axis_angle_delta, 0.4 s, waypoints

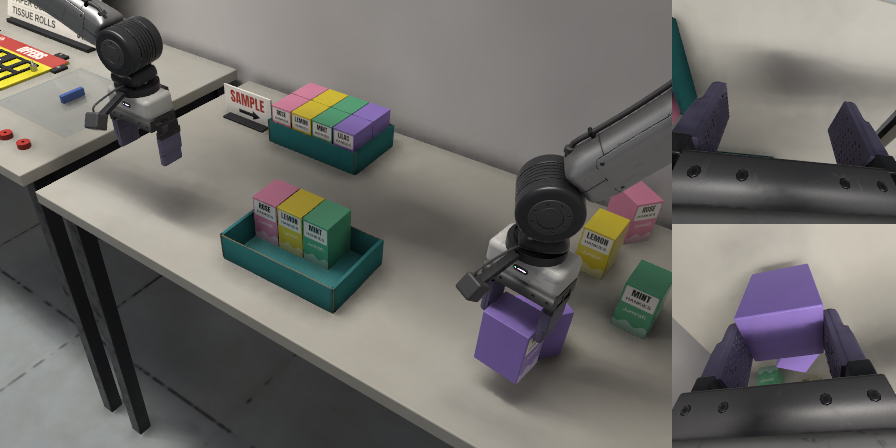R -25 -412 145, -1 0 -100, 14 99 0, 65. L -53 239 162, 0 0 -100, -2 100 0, 94. Base. Camera -612 -553 715, 64 46 -62, 59 -81 1

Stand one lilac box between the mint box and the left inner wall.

right position: 0.9 3.5 7.0; rotation: -0.01 0.01 -1.00 11.6; gripper: 6.3
left position: 0.0 0.0 0.0
base: 0.0 0.0 0.0
